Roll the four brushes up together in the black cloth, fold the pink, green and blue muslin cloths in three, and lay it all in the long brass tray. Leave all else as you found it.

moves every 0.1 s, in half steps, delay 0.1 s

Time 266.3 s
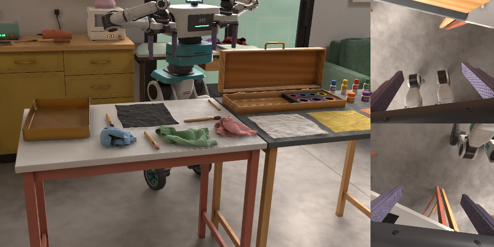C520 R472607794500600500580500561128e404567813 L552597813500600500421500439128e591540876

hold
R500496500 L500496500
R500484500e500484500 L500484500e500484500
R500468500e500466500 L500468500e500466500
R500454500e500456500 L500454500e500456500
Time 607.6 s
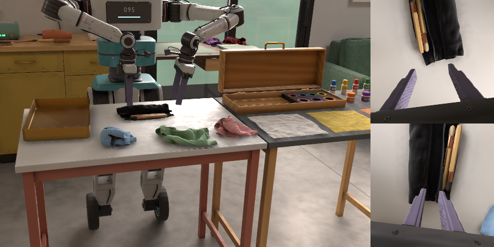C520 R441637683499600502529502404022e373538675 L489636696485599503471493596053e552547742

R486524471504500501500 L473526501502500483467
R492518477504500501500 L480522501502500483500
R497510488 L488512501503502487500
R499504496 L496506501
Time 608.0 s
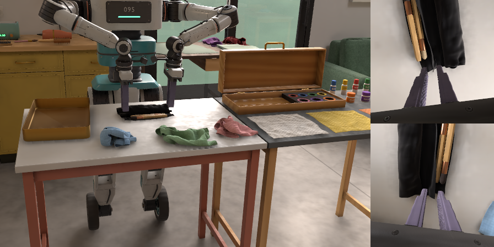C520 R439641679499600505529505404022e371542675 L485640697497600505471494596020e545547733

R500502500500500500497 L500502500499500498500
hold
hold
hold
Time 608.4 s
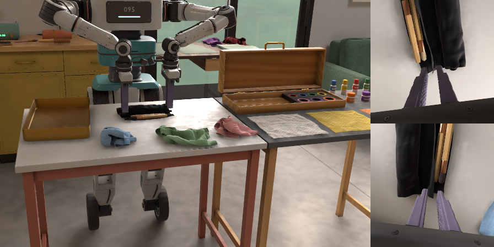C520 R438641679499600505529505404019e371542675 L485641697499600505471495596020e544547732

hold
hold
R501510502 L499510504
R502520506500500500503 L496520509500500500503
R502522506 L496522509
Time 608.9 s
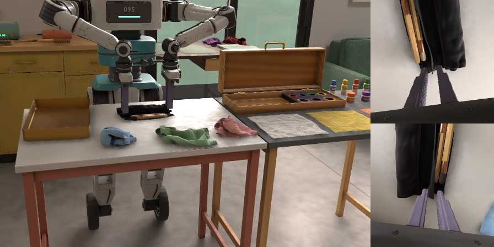C520 R439643679499600505529505404019e372543675 L484643698499600505471495596020e544548732

R501520504 L497520505
R501520502 L499520502
R500518500 L500518500
R499516498 L502516499
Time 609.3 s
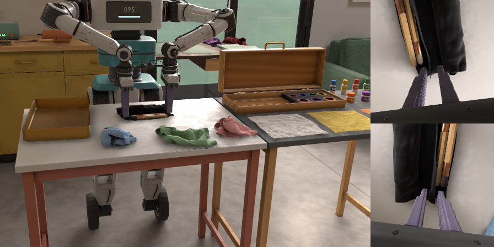C520 R439648680498600505529505404022e373546675 L484648698499600505471495596023e544551732

R502516499 L500516500
R502512499 L500514500
R500508500500500500497 L500508500
R498504501500500500490 L500502500500500500497
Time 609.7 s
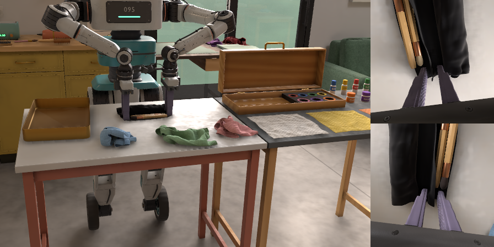C520 R439650680499600505529505404022e374547675 L484650698499600505471495596023e543552732

R498504501500500500490
R498504501500500500497
R499504502500500500510 L500504500500500500496
hold
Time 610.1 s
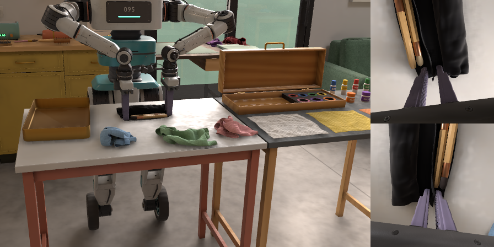C520 R439650680499600504529504404022e373547675 L484650698499600505471495596019e543552732

L501502502502500499503
hold
hold
hold
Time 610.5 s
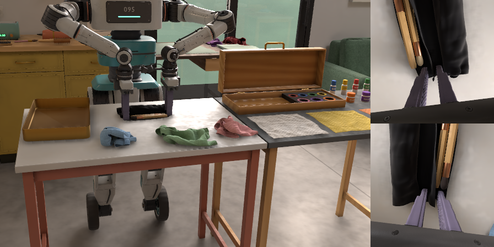C520 R439650680499600504529504404022e373547675 L484650698499600505471495596021e543552731

hold
R504504482 L506504482
R510504466 L511504464e491494490
R513504461e514500498 L514504459e491494490
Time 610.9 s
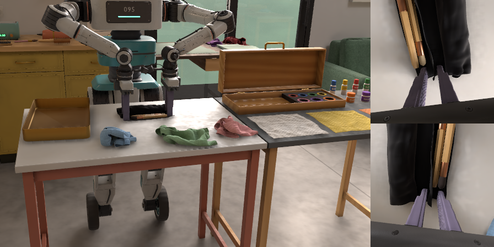C520 R440650675499600505529505404022e374548675 L485650693499600505471495596022e542552730

R511504464e516500500 L514504459
R510504466e510506499 L513504461
R508504469 L512504466
R507504471 L510504468
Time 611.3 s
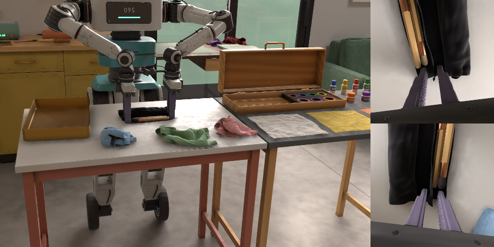C520 R442650669499600505529505404022e377548675 L488650687499600505471495596022e540552728

R507504473 L509504471
R506504476 L508504475
R505504478 L508504477
R505504480 L507504480
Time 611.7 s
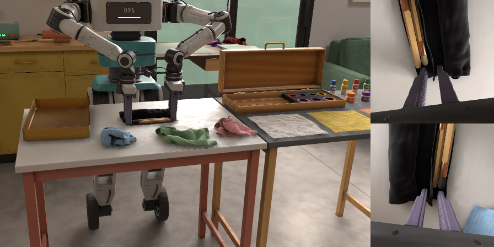C520 R444650664499600505529505404022e378550675 L489650681499600505471495596022e538553727

R504504484 L506504482
R503504487 L505504486
R503504489 L503504489
R502504493 L502504493
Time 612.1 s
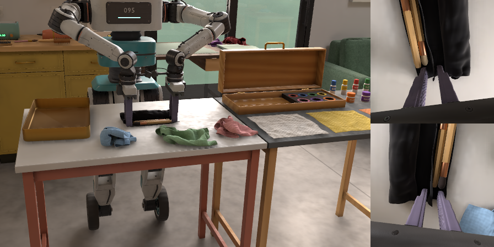C520 R445650661499600504529505404022e380550675 L490650678499600505471495596022e537553726

R501502496 L503502495
R499498498 L501498498
R500496500 L501496498
R500496500 L499494498
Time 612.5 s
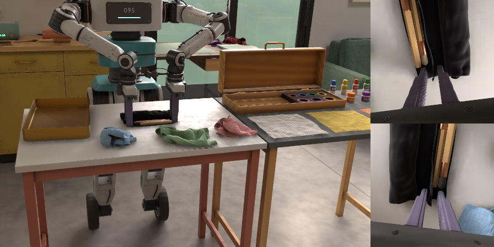C520 R445649660499600505529505404022e380550675 L491649677499600505471494596022e537553726

L500496500
hold
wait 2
R500500500500500500490 L500500500500500500493
R500500500500500500490
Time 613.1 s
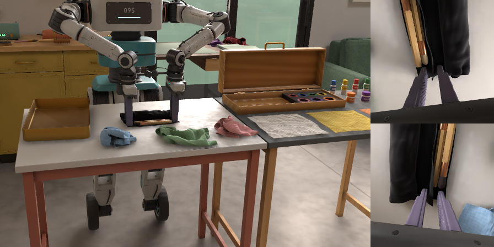C520 R445649661499600505529505404022e380550675 L491649677499600505471495596022e537553726

R500500500500500500490
hold
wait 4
R500500500500500500503
hold
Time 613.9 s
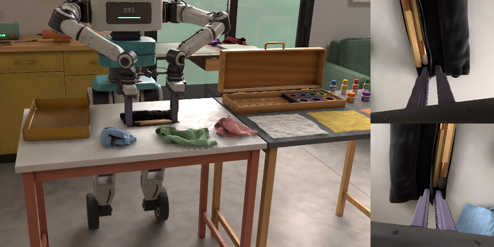C520 R445649661499600505529505404015e380550675 L491649677499600505471495596015e537553726

hold
R500500500500500500497
hold
hold
hold
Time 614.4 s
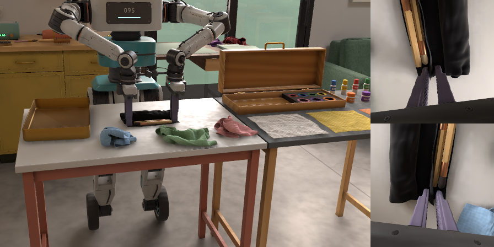C520 R445649661499600505529505404012e380550675 L491649677499600505471495596015e537553726

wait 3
R500500500500500500503
hold
hold
R500500500500500500497
hold
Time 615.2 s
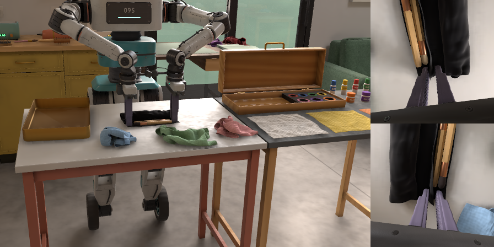C520 R445649660499600505529505404015e380550675 L491649677499600505471495596015e537553726

hold
R500500500500500500496
hold
R500500500500500500503
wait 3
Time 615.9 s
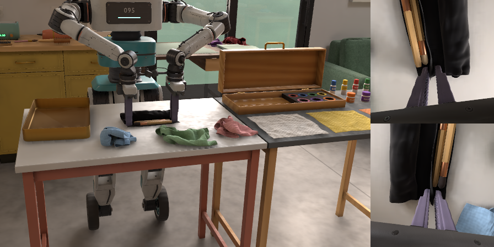C520 R445649660499600505529505404011e380550675 L491649677499600505471495596015e537553726

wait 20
R500500500500500500494 L500500500500500500493
hold
R500500500500500500494
hold
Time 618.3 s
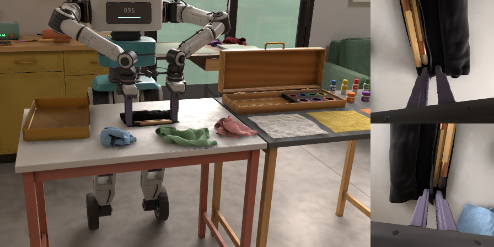C520 R445649660499600505529505404014e380550675 L491649677499600505471495596015e537553726

hold
L500500500500500500503
hold
hold
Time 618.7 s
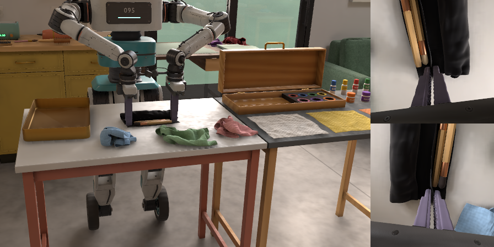C520 R445649661499600505529505404007e380550675 L491649677499600505471494596006e537553726

R500500500500500500495 L500500500500500500495
hold
hold
hold
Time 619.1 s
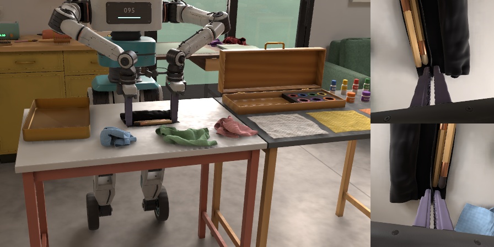C520 R445649661499600505529505404002e380550675 L491649677499600505471495596008e537553726

hold
hold
hold
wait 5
R499488502498500499500 L500488500496500501500
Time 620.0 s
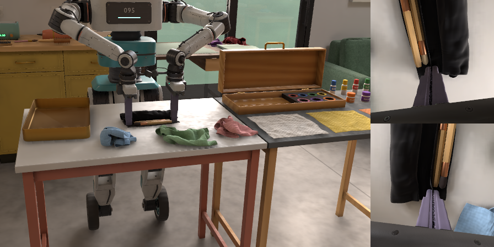C520 R445649661499600505529505404002e380550675 L491649677499600505471494596002e537553726

R499474504496500499500 L499474502494500500500
R498466507493500498500 L498464507493500498500e510472508
R496464509493500498500 L496464509495500497500e510468508
R495460512 L497460511
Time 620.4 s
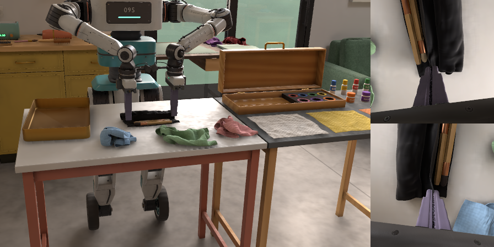C520 R444642662500600500529500404002e377544675 L490642678500600500471500596002e540548728

R496454516 L497456513
R496450518 L496450516
R493448520 L493448520
R492450525 L494450522
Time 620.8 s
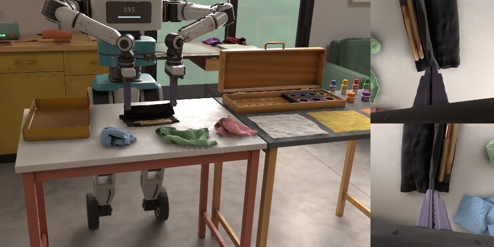C520 R443631666501600500529499404002e373537676 L489631682500600500471500596002e542543731

R492454525 L494452522
R492458525 L494458522
R491462527 L492462523500500500500
R491466529 L491466527e507476513
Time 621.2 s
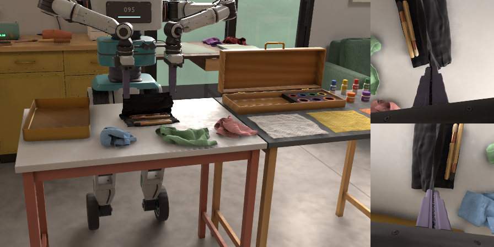C520 R441621672501600500529499404002e369532677 L487621688500600500471500596002e544538733

R491468529 L491470529e505476511
R490472532 L491472529
R491476529 L491474529
R494486518 L494484518
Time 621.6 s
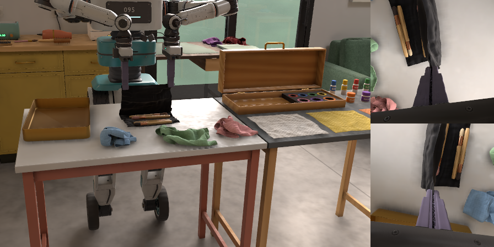C520 R439616678501600500529499404002e367527678 L486615694500600500471500596002e546534736

R498494507
L500502500
hold
L500500500
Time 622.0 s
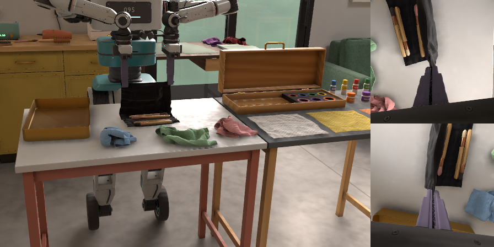C520 R439615679500600500529500404002e366527678 L485615694500600500471500596002e546534736

hold
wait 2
R494504518 L494502516
R487506537e495490503 L488506534
R484508541 L486508541
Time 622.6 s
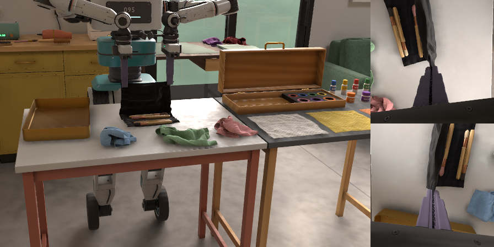C520 R438616683500600500529500404002e366526678 L484615698500600500471500596002e547534737

R484512541 L486512541
R487516543 L486516541
R487520545 L487520543
R485526545 L485526545
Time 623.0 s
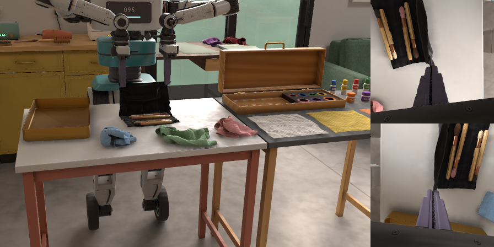C520 R435619693500600500529500404002e365526678 L481619707500600500471500596002e548535738

R484532548 L484530548e499510496
R482538550 L484538548e498510494
R484542550 L484544550
R485546545 L484546548
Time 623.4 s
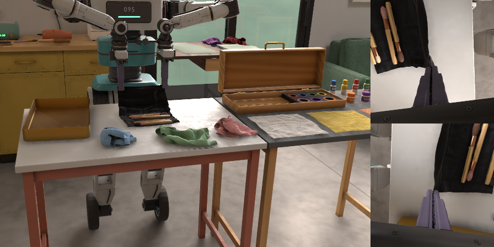C520 R431627703500600500529500404002e367529677 L478627718500600500471500596002e547538736

R486546541 L486544541
R489542536 L489542536
R490540532e522520496 L490540534
R491538529 L491538529
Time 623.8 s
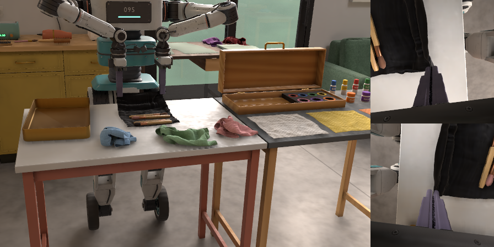C520 R428637712500600500529500404002e372535676 L475636726500600500471500596002e546545734

R492538525 L491538527
R493534520 L493534520
R496530516 L496530516
R497526511 L497526511
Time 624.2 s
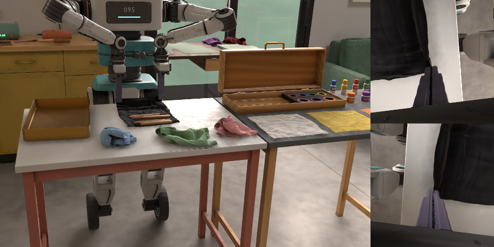C520 R427645717500600500529500404002e375541675 L473645732500600500471500596002e544551732

R498524507 L498522507
R499518504 L499518504
R499512502 L499512502
hold
